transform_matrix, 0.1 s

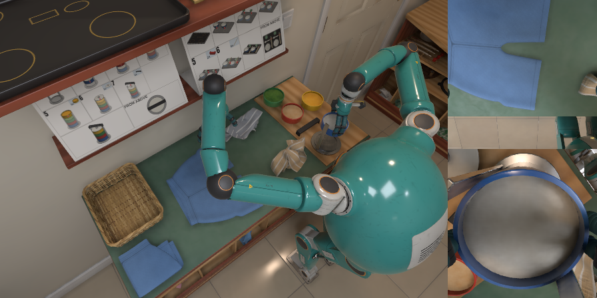R 328 -125 164, 1 -1 -100, -80 60 -1, 102, tips 0 -61 146, 12 58 147, -12 58 147. L 484 368 288, -1 0 -100, 0 -100 0, 126, tips 0 75 145, 12 -74 147, -12 -74 147. Base. Camera -90 689 1148, 48 -29 -83, -55 -84 -3
right matrix: -0.601 -0.799 0.009 0.328 -0.799 0.601 -0.009 -0.125 0.001 -0.013 -1.000 0.164; gripper: 0.102; thumb: 0.000 -0.061 0.146; index: 0.012 0.058 0.147; middle: -0.012 0.058 0.147
left matrix: 1.000 0.000 -0.007 0.484 0.000 -1.000 -0.003 0.368 -0.007 0.003 -1.000 0.288; gripper: 0.126; thumb: 0.000 0.075 0.145; index: 0.012 -0.074 0.147; middle: -0.012 -0.074 0.147
base: 0.000 0.000 0.000

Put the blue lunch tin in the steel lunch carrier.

right matrix: -0.601 -0.799 0.009 0.328 -0.799 0.601 -0.009 -0.125 0.001 -0.013 -1.000 0.153; gripper: 0.087; thumb: 0.000 -0.035 0.146; index: 0.012 0.037 0.147; middle: -0.012 0.037 0.148
